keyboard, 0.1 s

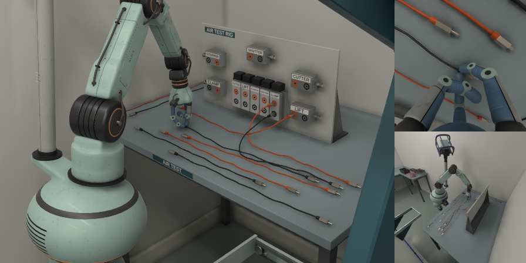R -75 764 1679, 7 99 -7, -70 10 71, 14, tips 0 27 100, 10 1 143, -8 2 143. Base. Camera 778, -2 43 90, 100 4 0

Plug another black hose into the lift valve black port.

> r1 w1 x14
